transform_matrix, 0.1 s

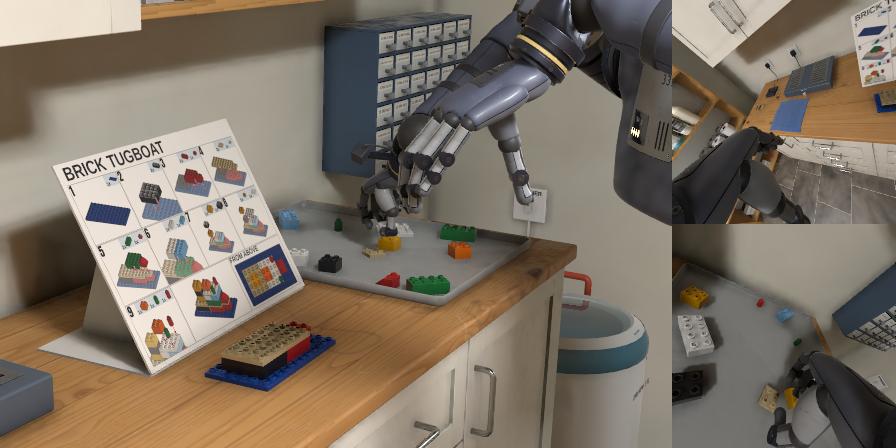R 339 -562 43, 0 0 -100, 27 -96 0, 23, tips 17 20 106, 17 74 108, 6 43 74, -10 40 66, -21 39 60. L 461 283 329, 0 0 -100, -100 0 0, 96, tips 15 12 123, 21 -106 124, 4 -106 125, -13 -107 122, -28 -104 102. Camera 800 1291 589, -20 -94 -27, -98 20 2
right matrix: 0.964 0.266 0.002 0.339 0.266 -0.964 0.000 -0.562 0.002 0.001 -1.000 0.043; gripper: 0.023; thumb: 0.017 0.020 0.106; index: 0.017 0.074 0.108; middle: 0.006 0.043 0.074; ring: -0.010 0.040 0.066; little: -0.021 0.039 0.060
left matrix: 0.000 -1.000 0.001 0.461 -1.000 0.000 0.000 0.283 0.000 -0.001 -1.000 0.329; gripper: 0.096; thumb: 0.015 0.012 0.123; index: 0.021 -0.106 0.124; middle: 0.004 -0.106 0.125; ring: -0.013 -0.107 0.122; little: -0.028 -0.104 0.102

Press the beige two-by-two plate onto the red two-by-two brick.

right matrix: 0.962 0.274 0.002 0.341 0.274 -0.962 0.000 -0.563 0.002 0.001 -1.000 0.024; gripper: 0.016; thumb: 0.017 0.025 0.106; index: 0.017 0.069 0.108; little: -0.022 0.039 0.060
left matrix: 0.000 -1.000 0.001 0.461 -1.000 0.000 0.000 0.282 0.000 -0.001 -1.000 0.329
